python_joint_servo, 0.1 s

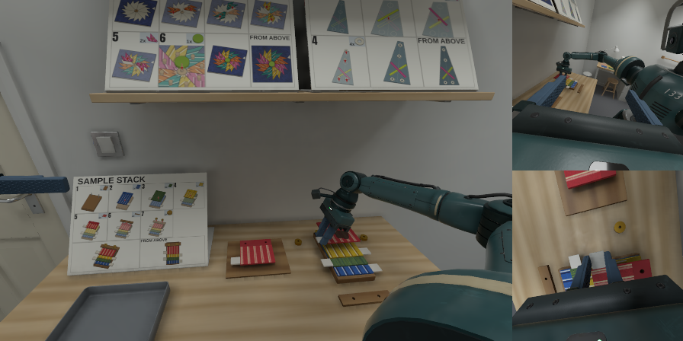R joints 30 86 -39 84 106 -73 -69, 409 -515 80, 16 30 -94, 88 -48 0, 25. L joints 57 23 -18 96 -52 88 -37, 397 61 414, -39 -92 -7, -92 39 3, 110. Torso joints 411. Base. Camera 106 -52 535, 76 -51 -39, -56 -83 0
right.servo_j([0.527, 1.500, -0.680, 1.460, 1.853, -1.278, -1.211])
right.gripper.move(0.025)
left.servo_j([0.988, 0.396, -0.316, 1.681, -0.901, 1.533, -0.641])
left.gripper.move(0.110)
torso.move(0.411)
base.move(0.000, 0.000, 0.000)

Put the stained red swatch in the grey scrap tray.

right.servo_j([0.536, 1.503, -0.672, 1.465, 1.853, -1.295, -1.202])
right.gripper.move(0.017)
